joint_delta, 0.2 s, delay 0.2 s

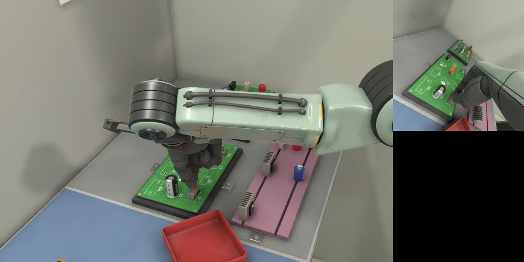R joints -27 19 79 -36 -110 106, 559 108 67, 0 0 -100, 4 -100 0, 0, tips 18 46 148, 22 62 150, 8 53 79, -14 50 71. Torso joints 729. Base. Camera 217 639 603, 43 -71 -56, -87 -48 -7

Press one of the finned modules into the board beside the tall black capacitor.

R544466597480478421534t501474500i497531500m500499509r500499509 B500500500
